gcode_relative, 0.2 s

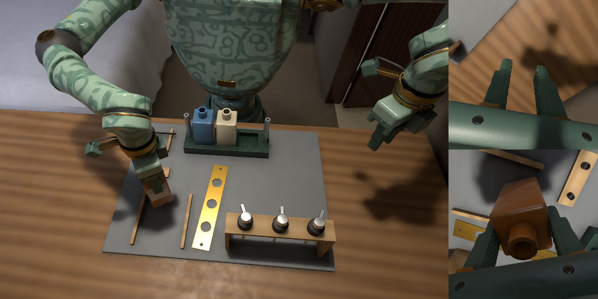R 561 -100 127, 1 0 -100, -83 -56 -1, 52. L 457 366 228, 0 0 -100, -62 78 1, 27. Base. Camera 853 119 695, -57 -11 -82, -17 99 -1

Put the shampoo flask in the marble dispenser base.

T1 G91 G1 X-25.3 Y23.8 Z32.6 A-0.1 B0.2 C17.7 S41.6
